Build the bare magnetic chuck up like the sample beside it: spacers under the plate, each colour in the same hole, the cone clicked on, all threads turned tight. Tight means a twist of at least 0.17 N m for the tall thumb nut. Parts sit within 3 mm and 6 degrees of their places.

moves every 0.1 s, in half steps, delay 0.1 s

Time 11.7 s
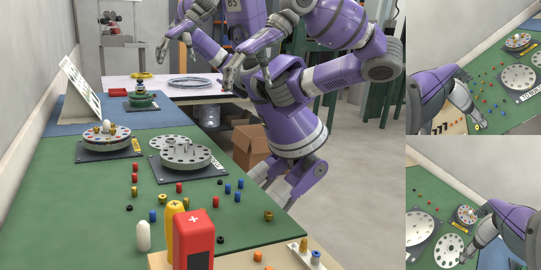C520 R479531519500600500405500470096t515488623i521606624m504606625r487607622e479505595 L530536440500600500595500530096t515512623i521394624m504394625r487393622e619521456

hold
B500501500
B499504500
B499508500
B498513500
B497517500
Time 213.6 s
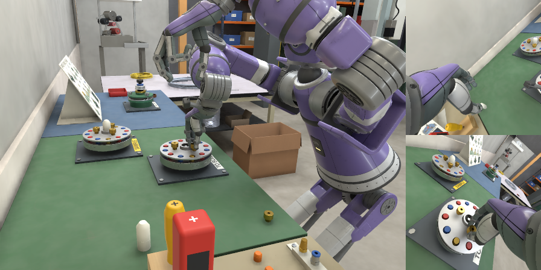C520 R496588469500600500469501595012t515533624i524560625m507561625r490540558e506521516 L492525404500600500599499510044t515483624i524423626m506424625r490460566e570520378

R500500500500610500500t504526490i497488496m499487494r500501499
R502500500500610500500t504524491i498489496m499488494r500501499
R502500502498610500500t504523491m500489494r500501499
R500498502500610500500t503523492m500490495r500501499
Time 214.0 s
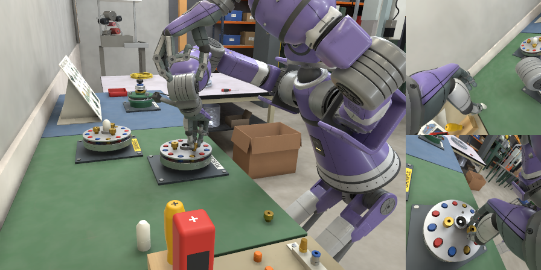C520 R496588469500600500549500587013t516532624i524561625m506560625r490542556e505526513 L492525404500600500599500510044t515483624i524423626m506424625r490460566e570520378

R500498500500608500500t502522492e490502551
R500498500498612500500t502524491
R500498502498612500500
R502498502498608500500
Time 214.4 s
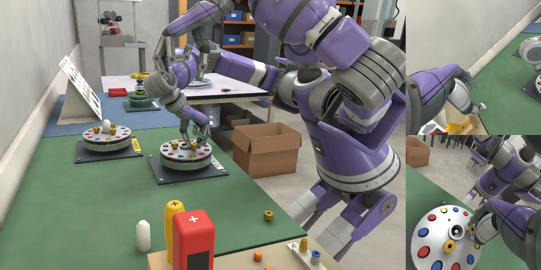C520 R496588469499600500597501524013t516532624i525560625m506560625r490543556e502527523 L492525404500600500599500510044t515483624i524424626m506424625r490460566e570520378

R502498500500610500500t502525490i497488495m499489494
R502498500500608500500
R502500500498610500500t508524490m499488494e520488599
R500500500498610500500t509526490i497487496m500487494e522504601
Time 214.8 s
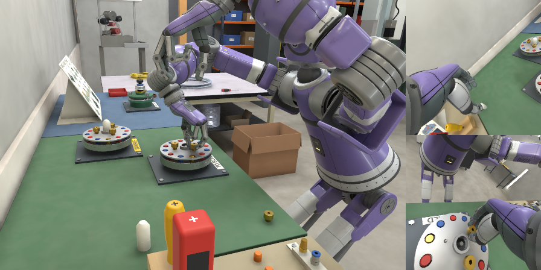C520 R496588469499600501584501446012t511533623i524560625m506560625r490543556e503524543 L492525404500600500599500510044t515483624i524423626m506424625r490460566e570520378

R500500500498612500500t509524491i497488496m500488495e528494586
R500500498498602500500t508528488i497485494m500486493
R502498498498564500500t506529488
Rt505528488m500488494
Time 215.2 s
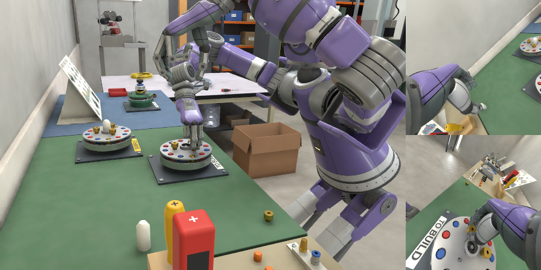C520 R495588469500600500519500402013t515533624i524561626m506559625r490543556e509520560 L492525404501600500599499510044t515483624i524423626m506424625r490460566e570520378

Ri497486495
Rt506527489
R502498498500498500500t504520493i497490497m499491496
R502496498500494500500t501507498i499496499m500497499e494516503
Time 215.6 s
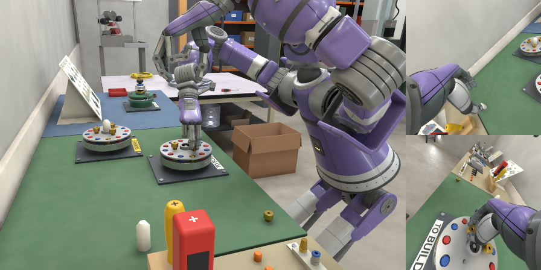C520 R495588469500600500509500400012t515533624i525560625m506560625r490543556e511517560 L491525404501600500599499510044t515483624i524423626m506424625r490460566e570520378

R502494498500486500500t500499500i500500499m500501500e489526505
R502494498500476500500t500499500i500501500
R502492500502462502500t500499500i500502500m500502500
R500494500502434502500t500499499i500503500m500502499
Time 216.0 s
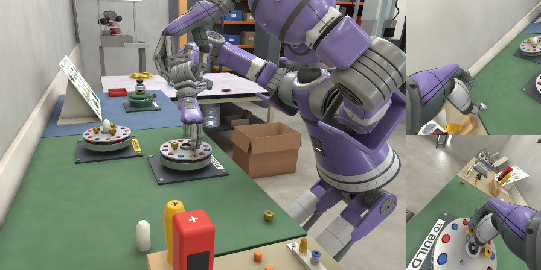C520 R496587469500600499521499402017t514529624i525561625m506562626r490543556e509521561 L492525404500600500599500510044t515483624i524423626m506424625r490460566e570520378

R498498500500406500500t500496499i500506500m500506499r500499502
R498502500500394498500t501495500i500506500m500506500r500499505
R500502500500392500500i499504500r500499505
R500500498500392500500t501499500r500499505
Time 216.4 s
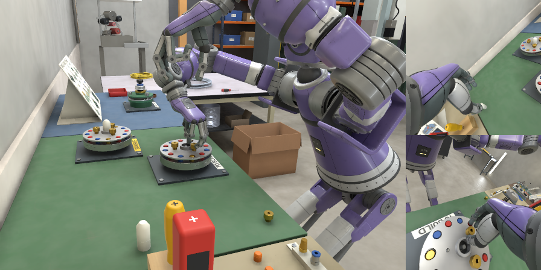C520 R496587469500600500578500437027t515525624i525567625m506568625r490542559e502531551 L492525404501600500599500510044t515483624i524423626m506424625r490460566e570520378

R500500498502392500500r500499505e487512396
R500502500502390500500t500501500r500499505e497500397
R500502500502392500500
R500500500502392502500
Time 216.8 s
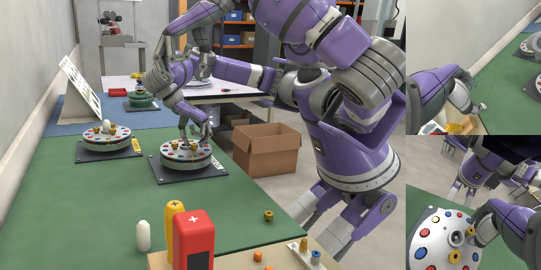C520 R496587469501600499599500512028t515525624i524568625m506569625r490541565e499534531 L492525404500600500599500510044t515483624i524423626m506424625r490460566e570520378

R500500498502394502500e517476428
R500500500502392502500e526450437
R500500500502390502500e530442451
R500500500502390502500e528446467
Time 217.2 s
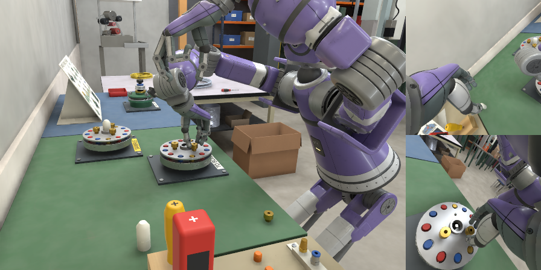C520 R496587469501600499561500579028t515525624i524568625m506569625r490540566e503530516 L492525404501600500599499510044t515483624i524423626m506424625r490460566e570520378

R498500500502394502500
R498498502500394502500e511468505
R500498502500394500500
R500500500500394500500
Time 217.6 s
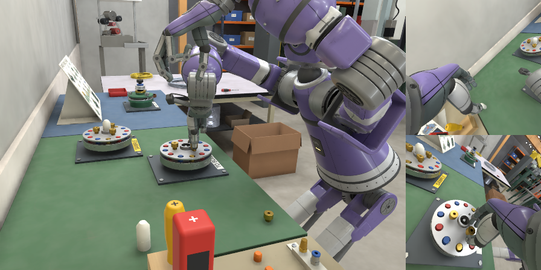C520 R496587469500600500485500599028t515525624i524568625m506569625r490540566e507521513 L492525404501600500599499510044t515483624i524423626m506424625r490460566e570520378

R500500500500394500500e501478544
R500500500500394500500
R500500500500396500500
R500500500498394500500
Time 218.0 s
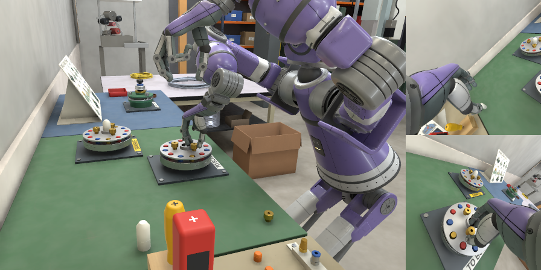C520 R496587469500600500426500567028t515525624i524568625m506569625r490540566e507516522 L492525404500600500599500510044t515483624i524423626m506424625r490460566e570520378

R500498500498394500500
R500500502500396500500
R500500500500394498500
R500500500498392498500
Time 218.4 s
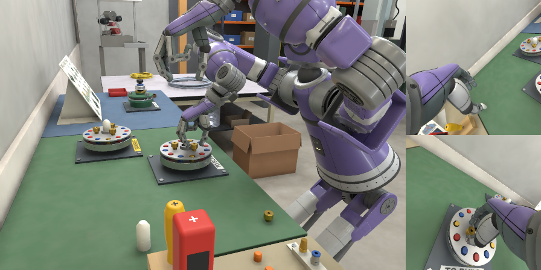C520 R496587469500600501401500483028t515525624i524568625m506569625r490540566e505518542 L492525404500600500599500510044t515483624i524423626m506424625r490460566e570520378

R500500502498402500500e512536594
R498500502498440500500
R498500500498480500500
hold
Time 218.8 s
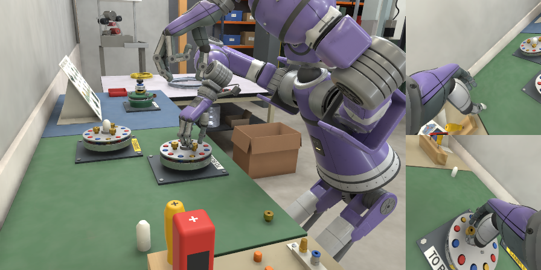C520 R496587469499600500426500433028t515525624i524568625m506569625r490540566e507525560 L492525404500600500599500510044t515483624i524423626m506424625r490460566e570520378

hold
hold
hold
R498506500t500504500i500495500m500494500
R500510500500502498500t500510500i500490500m500490500
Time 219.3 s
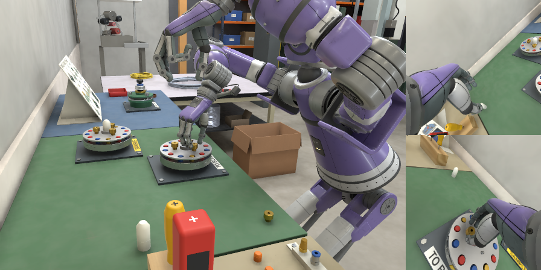C520 R496587469500600500426500433028t515525624i524568625m506569625r490540566e507525560 L492525404500600500599500510044t515483624i524423626m506424625r490460566e570520378

R500508500500504498500t500508498i499496499m500496498r500500499
R500502500500512500500t500498500i500499500m500498500r500499500
R500500500500548500500t501509497i499495498m500495498
R500500500502588500500t503524492i498486496m500487495r500500498e490464418
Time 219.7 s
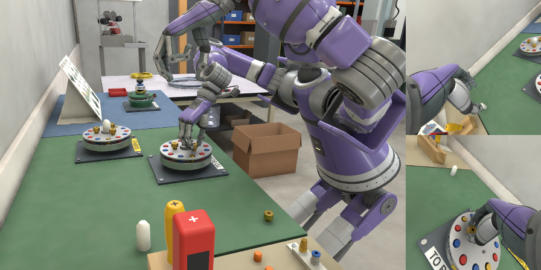C520 R496588469500600500423500436018t515530624i523563625m506563625r490540565e507525559 L492525404500600500599500510044t515483624i524423626m506424625r490460566e570520378

R500500498502606500500t505537483i497480493m499481491r500500497
R500500498502612502500t505537483i497481493m499481491r500500497
R500500498502612502500t506537482i497481492r500500497e498484389
R500500498502614500500r500500497
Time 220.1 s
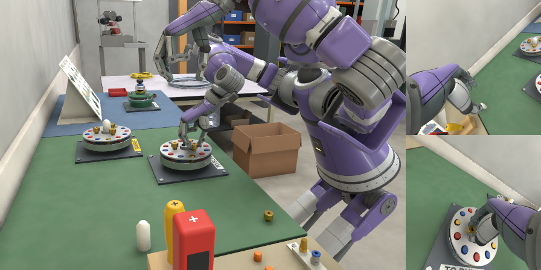C520 R496588469501600500400501501013t513532623i524560625m507560625r490540563e505520540 L492525404501600500599499510044t515483624i524423626m506424625r490460566e570520378

R500498496500612500500t509536483i497483493r500500497
R500498496500612502500t511533485i497485494m495483491r500501497e506508422
R500498498502610500500t512530487i497487495m495485492r500501497e508506435
R500498498502610500500t513527489i496489496m497486493e513498443
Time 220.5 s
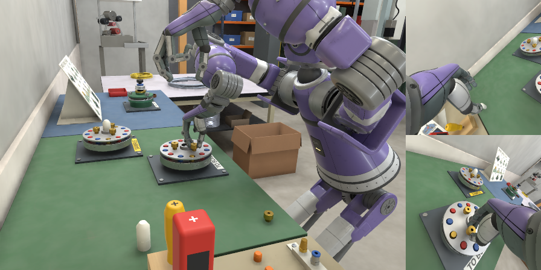C520 R496588469500600499434501575012t509533623i525558625m509560625r490540559e505520521 L492525404500600500599500510044t515483624i524423626m506424625r490460566e570520378

R498498498500610500500t512525490m501491495r500501498
R496498500500612502500t511524490m501492496e499518476
R494500499500612500500t509523491i497487495m500492496r500501499
R494500501500610500500t508522492i497486495m500493497r500501499e491518505
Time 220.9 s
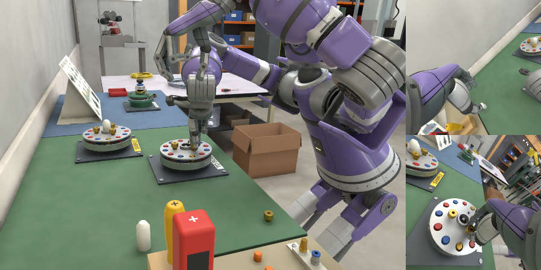C520 R497588469500600500499500600011t513533623i524561625m506557624r490541557e506522512 L492525404500600500599500510044t515483624i524423626m506424625r490460566e570520378

R494500503500610500500r500501499
R496500503500612502500t507523491i497484494
R495500505500612500500
R495498505500614500500t506524490
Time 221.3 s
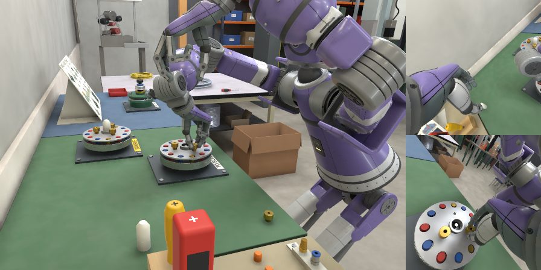C520 R496588468500600500572500570012t515532624i523562626m506556624r490543556e504526515 L492525404500600500599500510044t515483624i524423626m506424625r490460566e570520378

R497498506500612500500t506526490
R499500508500610500500
R501500508500610498500i498484494
R501500506500612498500e511490604
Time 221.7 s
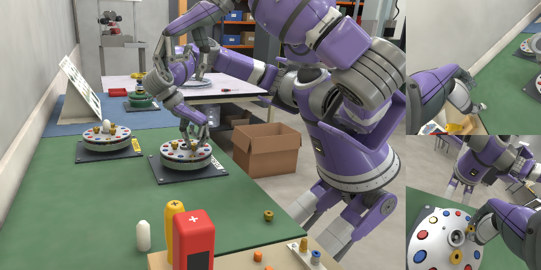C520 R496588468499600500599501484012t515532624i523562625m506556624r490543555e502525532 L492525404500600500599499510044t515483624i524423626m506424625r490460566e570520378

R503500506500614500500e516500611
R503500506500612500500e523498604
R505500505500608498500t508524490e528492584
R506500503498602498500
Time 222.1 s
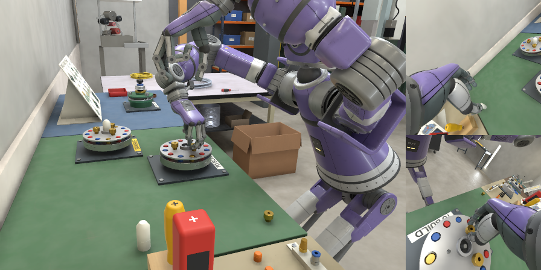C520 R495588469499600501556501417011t514533624i525561625m506557624r490543555e505523553 L491525404501600500599499510044t515483624i524423626m506424625r490460566e570520378

R508498503496568498500t508523491m500494497
hold
hold
R508498499500500500500
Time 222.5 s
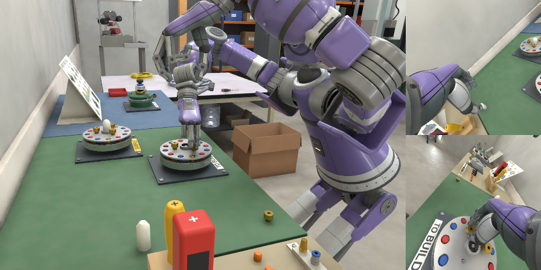C520 R495588469500600499510499400011t514533624i525561625m506557624r490543555e511518560 L491525404501600500599499510044t515483624i524424626m506424625r490460566e570520378

hold
hold
R508496499500494498500t507519493i497487495m500495498e496512503
R508496499500486498500t503507498i499495498m500498499e489524505
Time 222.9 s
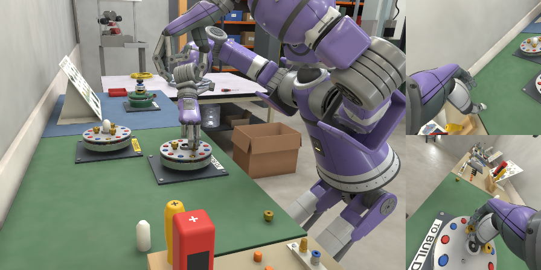C520 R495588469500600499509499400011t514533624i525561625m506557624r490543555e511517560 L491525404501600500599499510044t515483624i524424626m506424625r490460566e570520378

R508492499500476500500t500499500i500501500m500501500e484534500
R508490499500462500500t500499500i500501500e480540496
R506492499500434500500t500499500i500502500m500502500e473546476
R504496500500408500500t501499499i500503500m500501499
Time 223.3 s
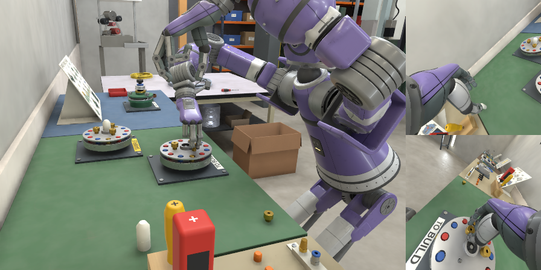C520 R495587469500600500526500403016t513530624i525562625m506560625r490543555e508524560 L492525404501600500599499510044t515483624i524423626m506424625r490460566e570520378

R500498500500396500500t501496499i500505500m500505499r500500501
R500500500500394500500t501495500i499505500m501508500r500499505
R500500500500394500500i499503500m501508501r500498507
R500500498502392500500t501498501m501504501r500497507e489506396
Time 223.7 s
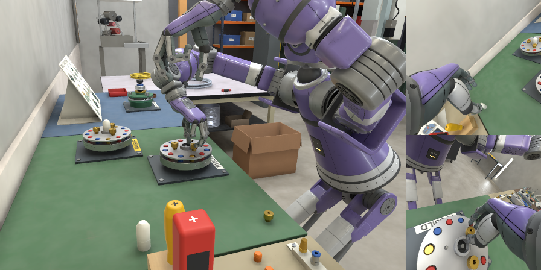C520 R496587469500600499583500445024t514527623i525567625m506565624r490542557e501533547 L492525404501600500599499510044t515483624i524423626m506424625r490460566e570520378

R500502498502392500500r500499505
R500500500502392500500m500499500r500500503
R500500500502390502500t500501500r500500502e508496416
R500500500502392502500e519468428
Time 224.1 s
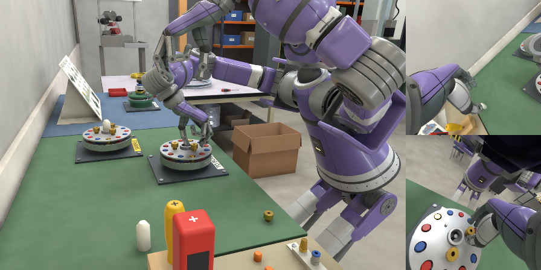C520 R496587469501600499598499522029t515525624i524568625m507569625r490540564e499535527 L492525404500600500599500510044t515483624i524423626m506424625r490460566e570520378

R500500500502392502500r500500501e526450439
R498500500500394502500e528446455
R498500500500392502500e528446471
R500500502500394502500
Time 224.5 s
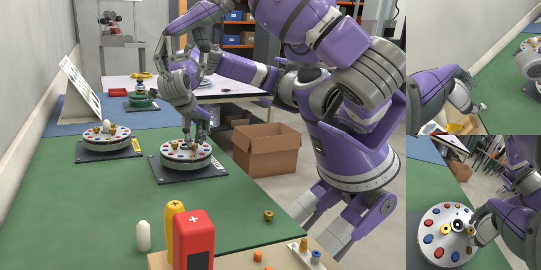C520 R496587469501600499552500585028t515525624i524568625m507568625r490540566e504527514 L492525404501600500599499510044t515483624i524423626m506424625r490460566e570520378

R500498500500392502500e513464506
R500500500500392500500
R500500500500392500500
R500500500500394500500
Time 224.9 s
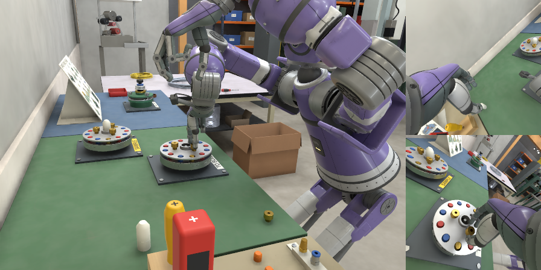C520 R496587469500600499486501599028t515525624i524568625m507568625r490540566e507519515 L492525404500600500599500510044t515483624i524423626m506424625r490460566e570520378

R500498500500394500500e501478555
R500500500500394500500e495490570
R500500500500394500500
R500500500498394500500
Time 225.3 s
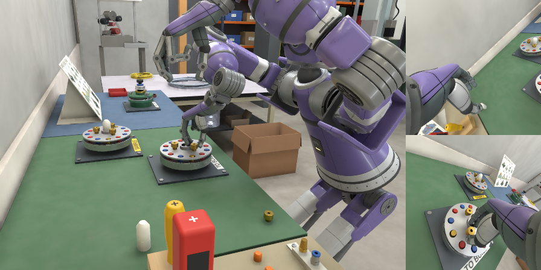C520 R496587469500600500414500551028t515525624i524568625m507568625r490540566e506516526 L492525404500600500599500510044t515483624i524423626m506424625r490460566e570520378

R500500502498396500500
R500500502500396498500
R500500502500392498500e509534608
R500500500498400500500
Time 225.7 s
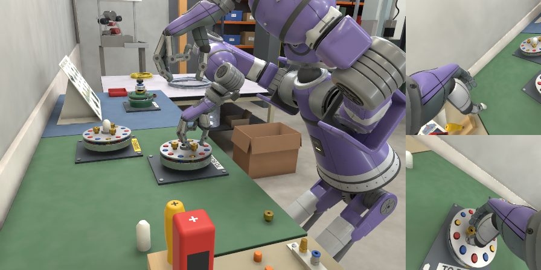C520 R496587469500600501403500474028t515525624i524568625m507568625r490540566e505520548 L492525404500600500599500510044t515483624i524423626m506424625r490460566e570520378

R498500500496438500500
hold
hold
hold
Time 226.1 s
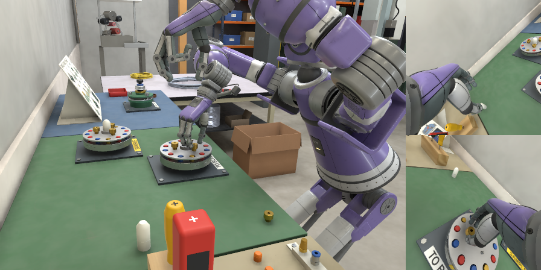C520 R496587469499600500427499432028t515525624i524568625m507568625r490540566e507525560 L492525404500600500599500510044t515483624i524423626m506424625r490460566e570520378

R500506502t500502500i500497500m500498500
R500510502500504500500t500508500i500495500m500492500
R500508500t500510500i500495500m500491500
R500502498500512500500t500504500i500495500m500495500
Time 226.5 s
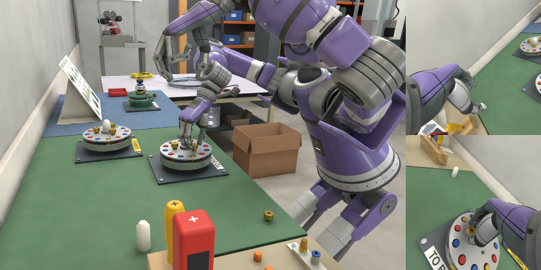C520 R496588469500600500425500433023t515528624i524566625m507566625r490540566e507526560 L492525404500600500599500510044t515483624i524423626m506424625r490460566e570520378

R500500500502548498500t500498500i500495500m500501500e493480457
R500502500502588498500t501508498i499496499m499496498
R500502498500606500500t503524492i498490496m499488495r500500497e491464394
R498500500502612502500t505536483i496483492m499482491
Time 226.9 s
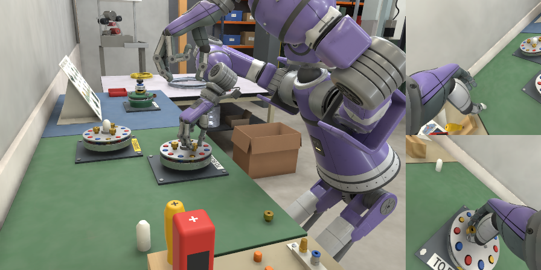C520 R496588469501600500412501453018t515530625i525562626m507563626r490540566e505523552 L492525404501600500599499510044t515483624i524423626m506424625r490460566e570520378

R498500502502612502500t506539481i497482492m499482491r500500497
R498498500502610502500i497482492m499481491r500500497
R498498500502612500500e505502412
R498498502500610500500t504536482i496484494m500482491r500500497
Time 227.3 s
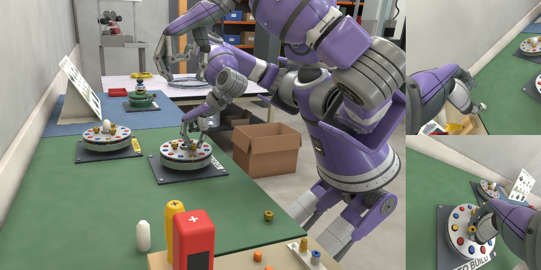C520 R496588469500600500409500543012t515533624i525560624m506561625r490540562e505519529 L492525404500600500599500510044t515483624i524424626m506424625r490460566e570520378

R498500502500610500500t504534484i496486495m499483492r500500497e507506440
R498500500502612500500t503532485i496487495m498484492e513498445
R498498500502610500500t503529488i496488496m498486494r500501497
R500498502500612500500t503526490i497489496m500487494
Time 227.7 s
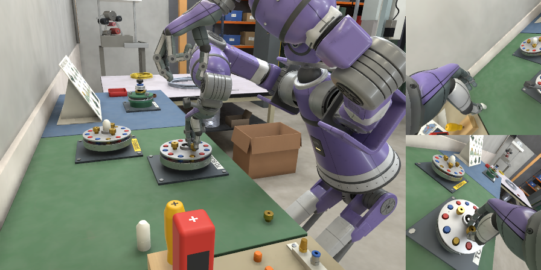C520 R496588469500600500469500595012t515533624i525560625m506561625r490540559e507520515 L492525404500600500599500510044t515483624i524423626m506424625r490460566e570520378

R502498502498610500500t502524490i497489496m500488494e495516493
R502500502500610500500t502523491i497490496r500501499
R500500502500608500500t501522492m499489495
R502498500498610500500t501523491i498490496r500502499
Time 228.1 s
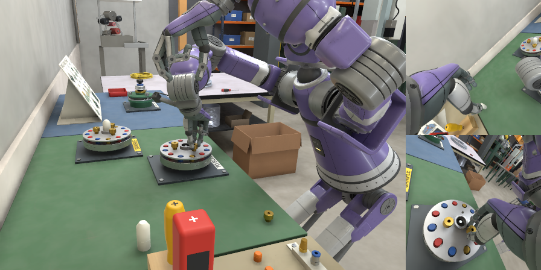C520 R496588469500600500549500587013t515532624i524560625m506560625r490542556e506524512 L492525404500600500599500510044t515483624i524423626m506424625r490460566e570520378

R502498500498610500500t502527489i498488495m500488494
R502498500500610500500t502529488i498487495m500487494
R502498500500610500500
R502498500498612500500t502530487m500486493
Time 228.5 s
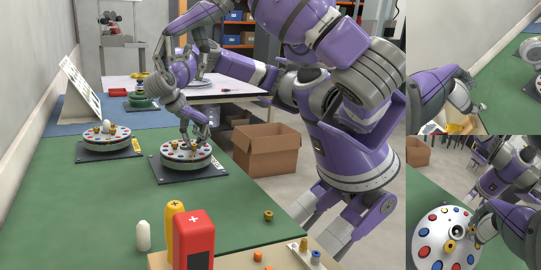C520 R496588469500600500594500534013t515532624i524560625m505560625r490543556e502526523 L491525404500600500599500510044t515483624i524423626m506424625r490460566e570520378

R502498500498612500500
R502500498498612500500e513488604
R502500498498610500500e517496605
R500498498500610500500t511528489e522500599
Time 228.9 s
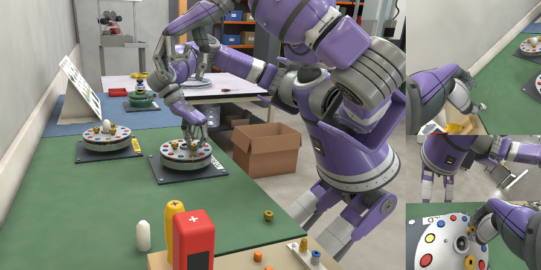C520 R496588469500600501584501446011t508534623i525559625m506561625r490543555e503523543 L492525404500600500599499510044t515483624i524423626m506424625r490460566e570520378

R498498498500610500500e528494586
R500498498498602500500t513527489i497489496
R500498498496566500500t512526490
R500498498498526500500
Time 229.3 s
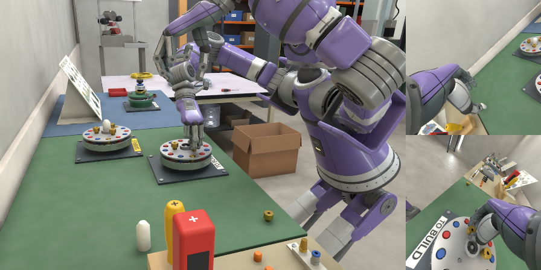C520 R496588469500600501520501402012t510533624i525560625m506561625r490543555e509520559 L492525404501600500599499510044t515483624i524424626m506424625r490460566e570520378

Rm499487494
hold
R502498498500498498500t505521493i498490497m500491496e496510503
R502498498500494498500t501508498i499496499m501497499e491520505
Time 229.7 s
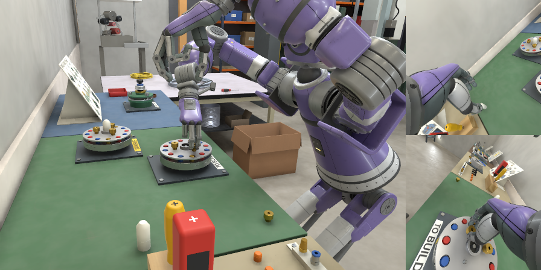C520 R495588469500600500509500400013t515532624i524561625m505559625r490543555e511517560 L492525404501600500599499510044t515483624i524423626m506424625r490460566e570520378

R502496498500488500500t499500500i500501500m501501500e491522507
R504494499500478500500t499499500m500502500
R502492498500464500500t500499500i500502500m500502500
R500494500502436500500t500499499i500503499m500502499
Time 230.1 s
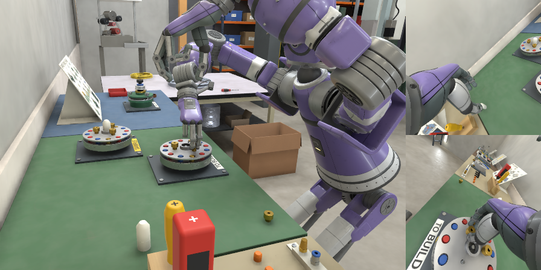C520 R496587469500600500517500402017t514530625i524562625m506561626r490543555e509521561 L492525404500600500599500510044t515483624i524423626m506424625r490460566e570520378

R498498500502410500500t500496499i500505500m500504499r500499501
R498500500500396498500t500495499i500505500m500506499r500498505
R500502498500392498500t501496500m500505500r500497506
R502502498500392498500t501499500r500498507
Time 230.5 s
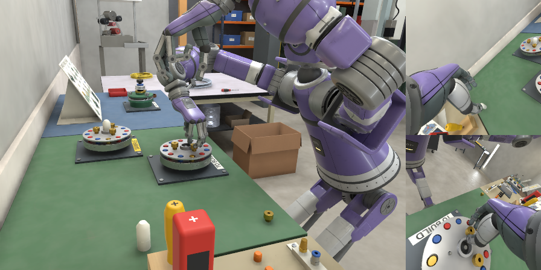C520 R496587469499600500570501428025t514526624i524566625m506566625r490542557e503531552 L492525404500600500599500510044t515483624i524423626m506424625r490460566e570520378

R502500500500390498500m500501501r500499505e487512398
R500500500502392500500r500500504
R500500498502392500500
R500500498502394500500e508496416
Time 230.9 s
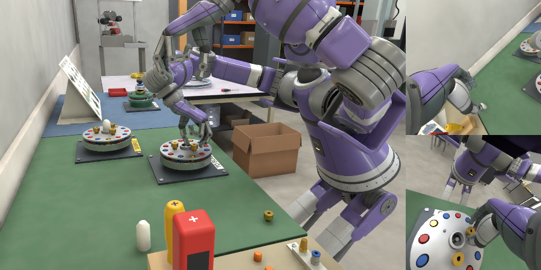C520 R496587469500600499600500490028t515525624i524568625m506569625r490540564e499534532 L492525404501600500599500510044t515483624i524423626m506424625r490460566e570520378

R500500498502392500500r500500501e518474424
R500500500502392502500e524454436
R500500500502390502500e528446451
R500498500502392500500e528446467
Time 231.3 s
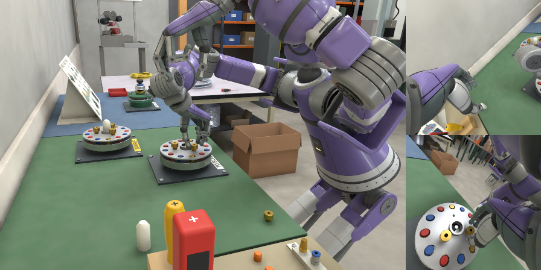C520 R496587469500600499570501571028t515525624i524568625m506569625r490540566e502530516 L492525404501600500599499510044t515483624i524423626m506424625r490460566e570520378

R500498500502392500500
R500500500500392500500e514466504
R500500500500392500500
R500500502500396500500
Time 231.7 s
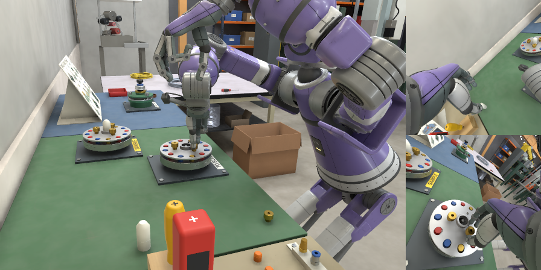C520 R496587469500600500507500600028t515525624i524568625m506569625r490540566e507521513 L492525404501600500599499510044t515483624i524424626m506424625r490460566e570520378

R500500500500396500500
R500500500500396500500e499480554
R500498500500392500500
R502500500500394500500e490506583
